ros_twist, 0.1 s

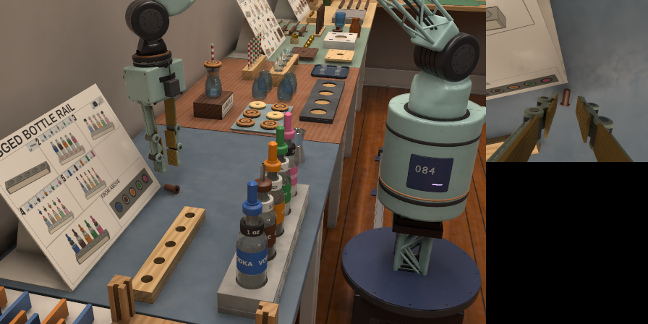R 608 -665 88, 3 8 -100, -94 35 0, 37. Base. Camera 1703 -175 665, -87 -23 -44, -26 97 0

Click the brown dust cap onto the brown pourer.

twist: {linear: {x: 0.000, y: 0.000, z: 0.000}, angular: {x: 0.00, y: 0.00, z: 0.00}}
gripper: {position: 0.037}
cmd_vel: {linear: {x: 0.000, y: 0.000}, angular: {z: 0.00}}
